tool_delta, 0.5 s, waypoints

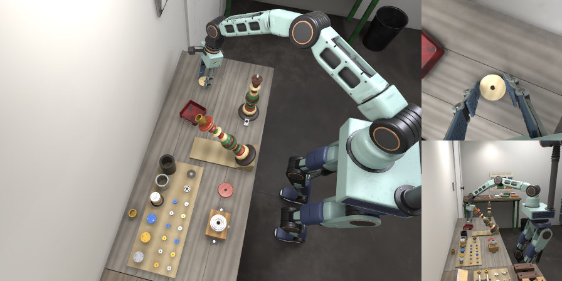R -15 1053 791, -19 98 -9, -40 0 92, 52. Base. Camera 1077, 1 91 42, 100 -1 0

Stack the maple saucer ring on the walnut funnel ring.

R492415329500500500490 B500500500
